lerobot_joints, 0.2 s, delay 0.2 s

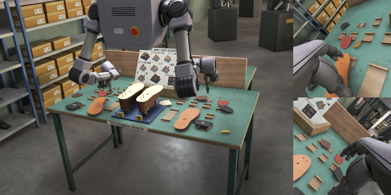R joints -38 15 135 10 -50 0, 306 -290 220, 16 0 -99, 97 18 16, 83, tips 15 -2 125, 25 96 126, 5 96 125, -11 40 66, -27 38 59. L joints -29 16 107 -22 -62 73, 290 428 116, 2 0 -100, -57 -82 -1, 96, tips 15 10 123, 26 -103 125, 5 -104 125, -11 -40 66, -27 -38 59. Torso joints 662. Base. Camera -1195 -690 837, 80 44 -40, 45 -89 -7
{"right_j1.pos": -38.1, "right_j2.pos": 15.2, "right_j3.pos": 135.0, "right_j4.pos": 10.0, "right_j5.pos": -49.9, "right_j6.pos": 0.2, "right_grip.pos": 87, "right_thumb_x.pos": 14.8, "right_thumb_y.pos": -2.4, "right_thumb_z.pos": 124.7, "right_index_x.pos": 25.0, "right_index_y.pos": 95.7, "right_index_z.pos": 125.7, "right_middle_x.pos": 5.0, "right_middle_y.pos": 96.1, "right_middle_z.pos": 125.4, "right_ring_x.pos": -11.3, "right_ring_y.pos": 40.0, "right_ring_z.pos": 65.6, "right_little_x.pos": -27.1, "right_little_y.pos": 37.8, "right_little_z.pos": 59.4, "left_j1.pos": -28.6, "left_j2.pos": 16.0, "left_j3.pos": 107.0, "left_j4.pos": -22.1, "left_j5.pos": -61.6, "left_j6.pos": 73.3, "left_grip.pos": 100, "left_thumb_x.pos": 15.0, "left_thumb_y.pos": 10.2, "left_thumb_z.pos": 123.4, "left_index_x.pos": 25.7, "left_index_y.pos": -103.4, "left_index_z.pos": 125.0, "left_middle_x.pos": 5.0, "left_middle_y.pos": -103.9, "left_middle_z.pos": 124.8, "left_ring_x.pos": -11.3, "left_ring_y.pos": -40.0, "left_ring_z.pos": 66.2, "left_little_x.pos": -27.0, "left_little_y.pos": -37.6, "left_little_z.pos": 59.1, "t1.pos": 662.5, "forward.pos": 0.0, "left.pos": 0.0, "turn_left.pos": 0.0}

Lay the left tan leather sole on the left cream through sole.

{"right_j1.pos": -38.0, "right_j2.pos": 15.1, "right_j3.pos": 135.0, "right_j4.pos": 10.0, "right_j5.pos": -49.9, "right_j6.pos": 0.1, "right_grip.pos": 87, "right_thumb_x.pos": 14.9, "right_thumb_y.pos": -2.2, "right_thumb_z.pos": 124.6, "right_index_x.pos": 25.0, "right_index_y.pos": 95.5, "right_index_z.pos": 125.6, "right_middle_x.pos": 5.0, "right_middle_y.pos": 95.9, "right_middle_z.pos": 125.4, "right_ring_x.pos": -11.5, "right_ring_y.pos": 40.2, "right_ring_z.pos": 65.3, "right_little_x.pos": -26.9, "right_little_y.pos": 37.8, "right_little_z.pos": 59.5, "left_j1.pos": -23.4, "left_j2.pos": 16.3, "left_j3.pos": 99.3, "left_j4.pos": -23.0, "left_j5.pos": -77.5, "left_j6.pos": 97.5, "left_grip.pos": 100, "left_thumb_x.pos": 15.1, "left_thumb_y.pos": 9.7, "left_thumb_z.pos": 123.8, "left_index_x.pos": 25.6, "left_index_y.pos": -103.3, "left_index_z.pos": 125.0, "left_middle_x.pos": 5.0, "left_middle_y.pos": -104.1, "left_middle_z.pos": 124.8, "left_ring_x.pos": -11.3, "left_ring_y.pos": -40.0, "left_ring_z.pos": 66.0, "left_little_x.pos": -27.0, "left_little_y.pos": -37.5, "left_little_z.pos": 58.2, "t1.pos": 662.5, "forward.pos": 0.0, "left.pos": 0.0, "turn_left.pos": 0.0}
